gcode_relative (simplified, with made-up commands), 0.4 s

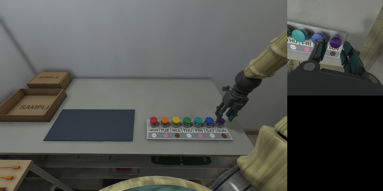R 350 -606 96, 0 1 -100, -51 -86 -1, 46. Base. Head -24 42. Camera 126 -37 638, 67 -30 -67, -41 -91 0

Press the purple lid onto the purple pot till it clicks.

G91 G1 X2.1 Y34.2 Z58.6
